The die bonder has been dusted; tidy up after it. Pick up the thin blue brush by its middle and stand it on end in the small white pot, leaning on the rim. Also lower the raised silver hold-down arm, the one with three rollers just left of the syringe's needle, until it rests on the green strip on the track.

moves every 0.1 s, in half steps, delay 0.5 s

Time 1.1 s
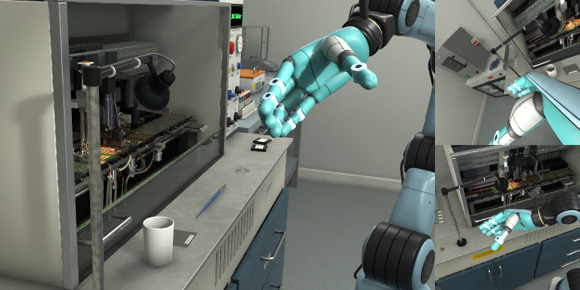C515 R531530421489537408411538526114t518487647i525624648m505625649r485625645l467623622e636524547

hold
Rm500498500
Ri497500500m500477498r500488501l500497501
Ri495500500m500448482r500451492l502474508
Ri494500499m502436454r502430465l507437495
Rm503455450r503442437l509429462
Ri498502499m502482465r503473449l506455446
Rm501496486l501488458
Rm500498492l500500484
Ri499500500m500500494r500501495l500501493
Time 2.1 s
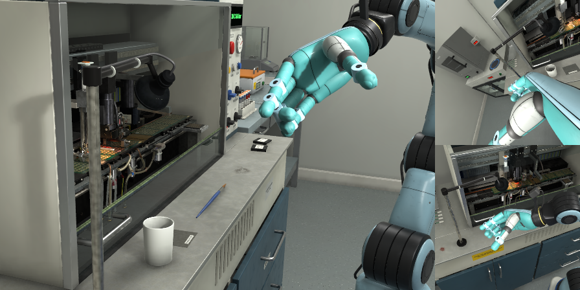C515 R531530421489537408411538526098t518487647i521623648m504583638r485590642l468605629e636524547

R493506510504500502500t500503501i500496500m500500496
R482516525510498503500t500507501i500493500
R466532547518498505500t500510501i500491500
R453548570526496507500t500511500i500490500
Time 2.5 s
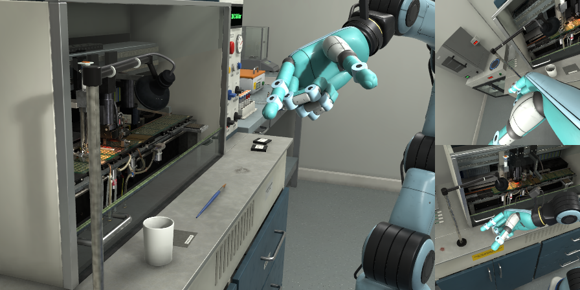C515 R531530421489537408411538526081t518487647i518621649m507552592r488547583l474545575e636524547

R445560591529496509500t500510500i500490500
R444568601532496508500t500510500i500489498
R447572608532496508500t500510500i500490492
R452572611532496508500t500510495i500490486
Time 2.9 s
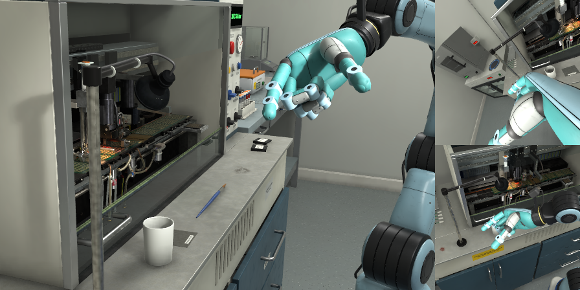C515 R529532424489540409411536527070t518494648i518613649m507552588r488548579l474546571e638524545

R457574615531496510500t500511488i501491483
R460574617529496509500t500510484i501491489
R465572617528496508500t500507486i501491495
R468574619526498507500t501507491i501490499
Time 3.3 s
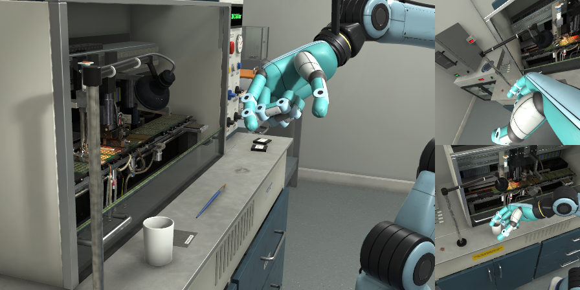C515 R520543439489554416409528530050t518507648i518598646m507552588r488548579l474546571e648525534

R472572621524498506500t502508496i501494500
R475572623521498507500t502510498i501495500
R477572624521498507500i501497500
R479570625520498506500t500502500i500497500
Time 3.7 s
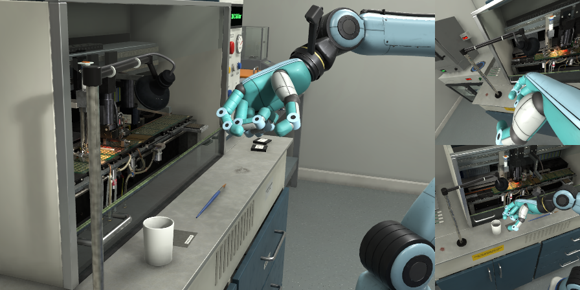C515 R513555457488565425407519531030t519521632i520585630m507552588r488548579l474546571e655526519

R481572626518498505500t500501500
R482572627517498502500t500502500
R482570627516498504500t500501500
R484570628516498504500t500502499i501496498m500500499r500500499l501501499
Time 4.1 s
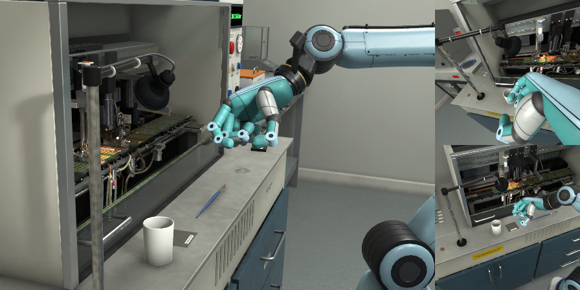C515 R509566476487573433406512531016t521531628i521578630m507552588r488548579l474546571e655526502

R484568628514498503500t500501500i500500499m500500501l501500500
R484570628512500502500t500502500m500500501
R484572628511500501500
R485572626510500503500i500500501
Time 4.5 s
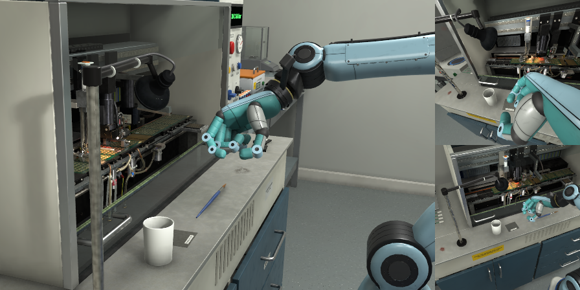C515 R506577496486578439405507530013t521533628i521577630m507552588r488548579l474546571e646525489

R485574626508498502500
R484578623508500502500
R485578614506500501500
R488578600
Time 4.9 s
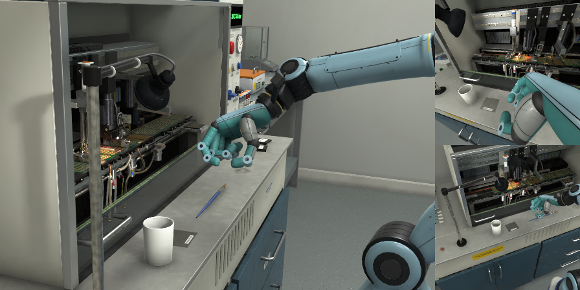C515 R503587514485581444405503530011t521535628i521576629m507552589r488548578l475546571e635523484

R489568580504500500500
R492558557
R493540535
hold
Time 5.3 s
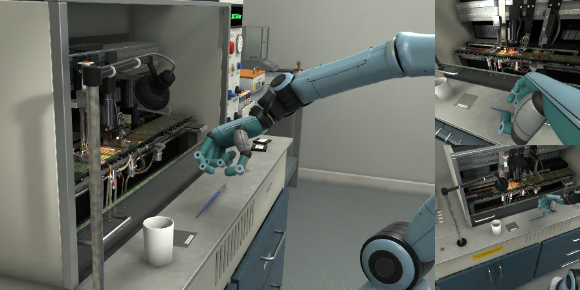C515 R501600536484583447404500529011t521535628i521576630m507552589r488548578l475546571e615520491

hold
hold
hold
hold
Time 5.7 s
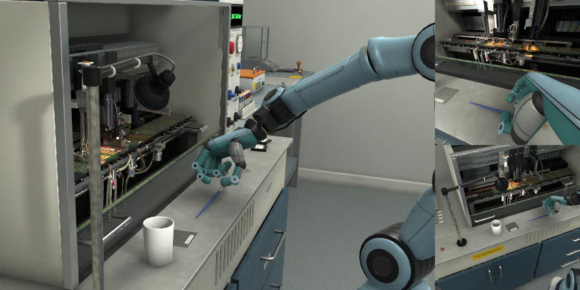C515 R499610547484584448404500529011t521535628i521576630m507552589r488548578l475546571e606520498

R501504498
R500508496
R500512496
R500514496
R500514496
R499514493
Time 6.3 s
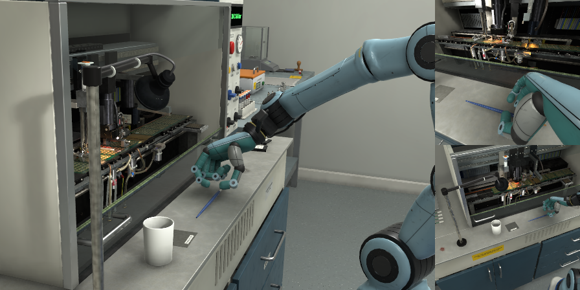C515 R499611548484584449404500529011t521535628i521576630m507552589r488548578l475546571e605520499

R499512493500502500500
R498514495
R499514497
R501514498
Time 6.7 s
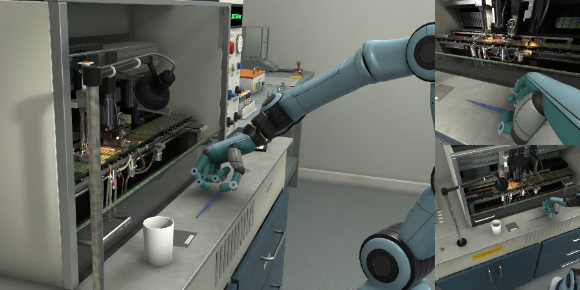C515 R499612547484584449404500529011t521535628i521576630m507552589r488548578l475546571e605520499

R500514500
R500514500
R500514500
R500514500
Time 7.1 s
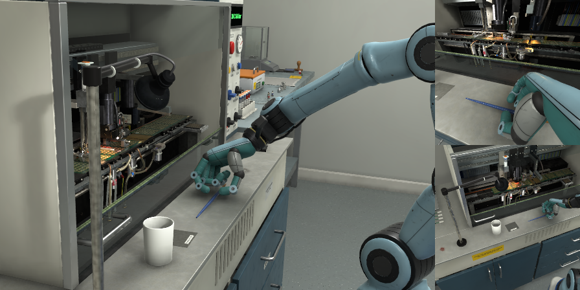C515 R499615546484584449405500530011t521535628i521576630m507552589r488548578l475546571e605520499

R500500500
Rr500500501
hold
Ri499501500
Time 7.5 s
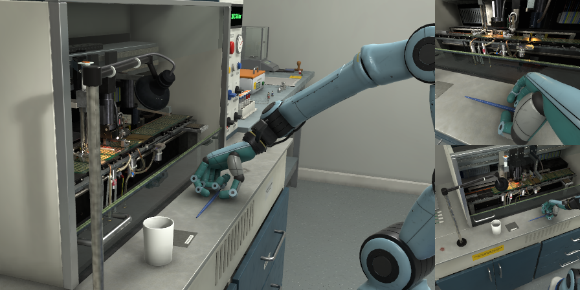C515 R499617546484584449405500530011t521535628i521576630m507552589r488548578l475546571e604521500

hold
hold
hold
Rt500503500i501496500
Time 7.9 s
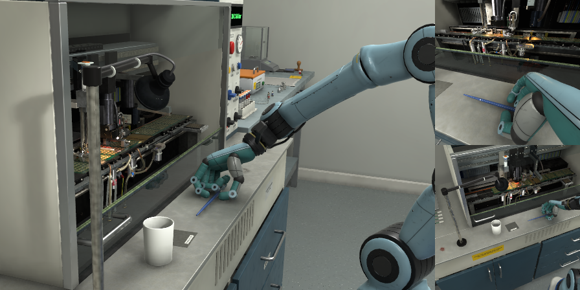C515 R498617546484584449405500530011t521535628i521576630m507552589r488548578l475546571e604521500

R501502498t500504500i501495500
Rt500504500i501495500
Ri500495500
R500502500i500495500
Rt499501500i500495500
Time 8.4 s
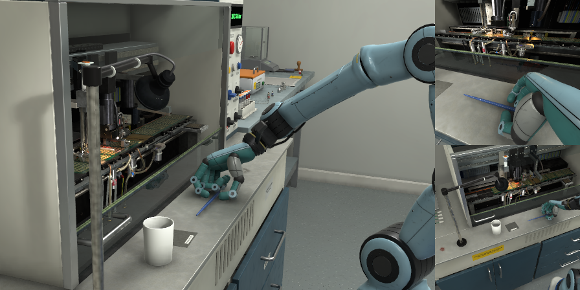C515 R498617546484584449405500530011t521536628i521577630m507552589r488548579l475546571e604521500

Rt500503500i501495500
Rt500504500i501495500
Rt500504500i501495500
Rt500499500i500499500
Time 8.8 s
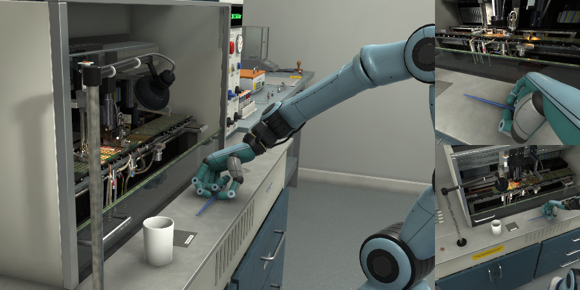C515 R499617546484584449405500530003t521540628i522570630m507552589r488548579l475546571e604521500

Rt500501499i500498498m500500499r500500499l500500499
Rt500504498i500496497m500500496r500500497l500500497
Rt500506497i501495496r500500496l501500497
R500502500i501495498m500500496l501501497
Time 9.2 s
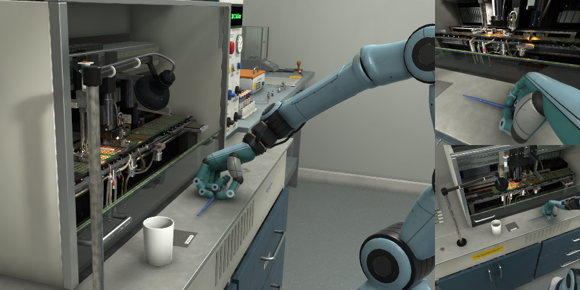C515 R499617546484584449405500530000t521543628i522565630m507551589r488548579l475546571e604521500

Rt500505498m500500496r500500496l501501497
Rt500503499i500497499m500500496l501501497
R500500500t500504499m500500496r500500497l500500497
R501492498502500501500t500505498i501496498m500500496r500501497l500500497
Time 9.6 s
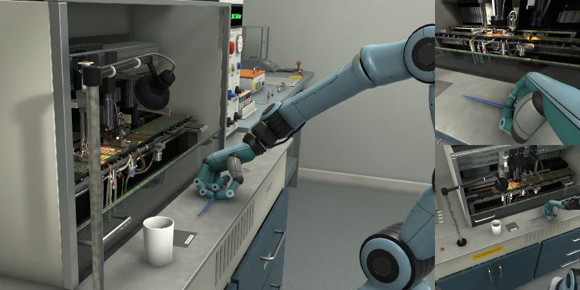C515 R499618546484584449405500530000t521543627i522564629m508552586r488548577l475546569e604521500

R501484498505500503500i501495498m500500496r500501497
R501472494511502506500i501496498m500500497r500501497l500501498
R500464491515504510500t500503499i500498499m500501498r499501498
R500456484524506515500t500502499m500501500r499502499l500501500
